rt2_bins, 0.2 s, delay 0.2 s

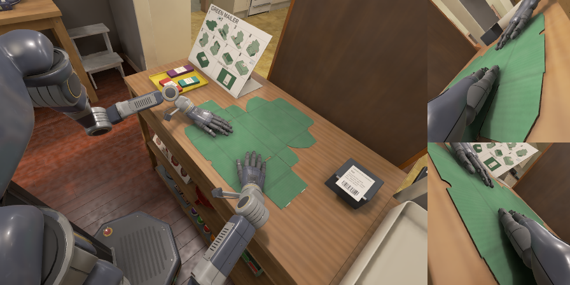R 551 -52 813, 21 26 -94, 58 75 34, 32, tips 55 104 75, 26 145 95, 4 156 99, -18 146 96, -40 121 87. L 511 204 813, 24 -23 -94, -67 66 -34, 31, tips 55 -104 74, 27 -145 95, 3 -155 99, -19 -146 96, -40 -122 87. Base. Camera 249 -321 1485, 31 55 -77, 91 -41 7

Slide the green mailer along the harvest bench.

0 112 121 127 128 129 137 209 128 128 128 128 127 128 128 127 129 129 128 128 128 129 126 113 126 128 127 129 119 213 128 128 128 128 128 128 128 130 130 129 128 128 128 128 128 128 128 128
